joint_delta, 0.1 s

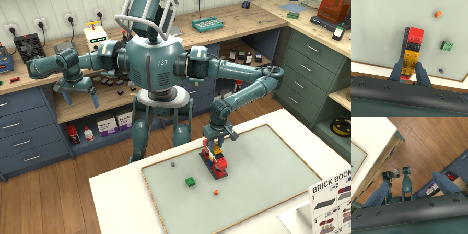R joints 97 57 -63 120 -69 115 -111, 345 -234 286, 0 0 -100, 0 -100 0, 110. L joints 109 78 -108 125 -86 89 79, 353 329 135, 0 0 -100, 55 -83 0, 31. Torso joints 381. Base. Camera 1065 306 958, -71 -15 -68, -18 98 -2

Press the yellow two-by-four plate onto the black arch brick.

L497499499501497496502491
